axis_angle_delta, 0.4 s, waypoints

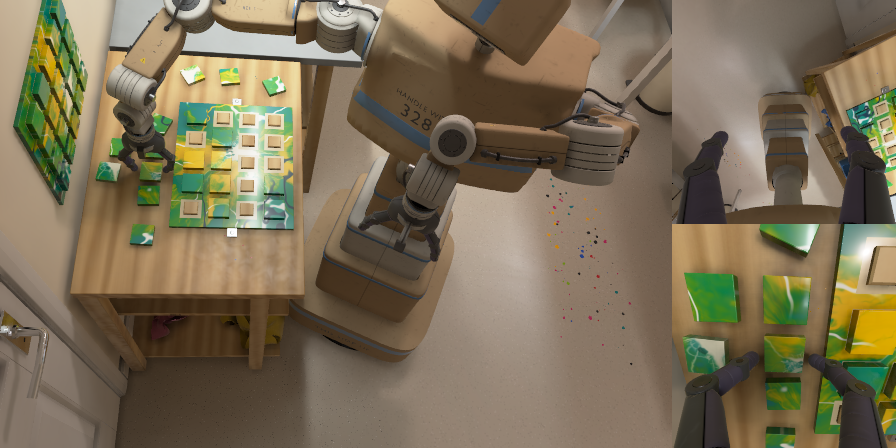R 293 -609 28, 1 0 -100, -40 92 0, 57, tips 0 -37 146, 0 36 147. L 346 -3 295, 0 0 -100, 0 -100 0, 126, tips 0 75 146, 0 -74 147. Base. Camera 892 -63 1328, -45 -6 -89, -38 92 14

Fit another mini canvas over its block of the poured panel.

right position: 0.0 0.0 -1.2; gripper: 5.7; thumb: 0.0 -0.1 0.0; index: 0.0 0.0 0.0
left rotation: -0.42 0.91 0.05 0.1
